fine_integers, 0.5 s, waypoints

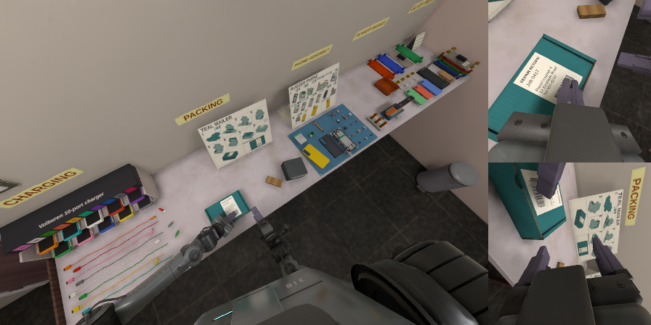R 247 -92 995, 91 17 -37, 37 7 93, 80. L 282 17 948, 35 -62 -70, -88 -48 0, 3. Base. Head -20 69. Camera 213 -19 1848, 34 -12 -93, -34 -94 0
24651,-9226,99451,13671,16487,11147,7965,28184,1705,94836,22256,-13161,9336,320,0,0,0,-3503,12000

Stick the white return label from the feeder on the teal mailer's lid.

24651,-9231,99451,13671,16485,11146,7965,31474,9676,97661,20993,-12475,10779,7020,19,3,2,-3509,11999
